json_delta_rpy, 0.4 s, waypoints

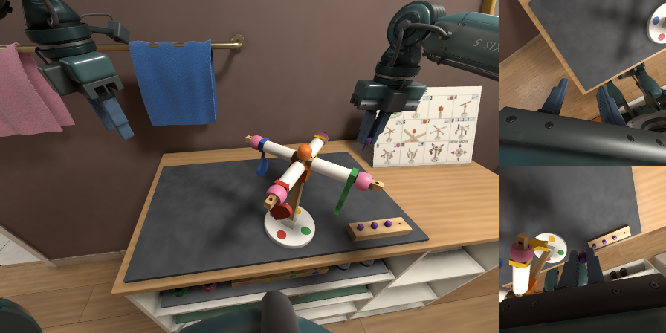R 528 -215 1100, -3 0 -100, 6 -100 -1, 13. L 402 290 1160, 8 -4 -100, -50 -87 -1, 48. Base. Head 7 39. Camera 114 10 1323, 77 9 -63, 12 -99 0

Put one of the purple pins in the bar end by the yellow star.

{"right": {"position": {"x": 32.0, "y": 69.3, "z": 30.0}, "rotation": {"roll": -0.3, "pitch": -0.8, "yaw": -26.6}, "grip": 0.00}, "left": {"position": {"x": 0.7, "y": -0.8, "z": 0.0}, "rotation": {"roll": -0.1, "pitch": 0.4, "yaw": -0.1}}, "head": {"pan": -0.1, "tilt": 0.0}}
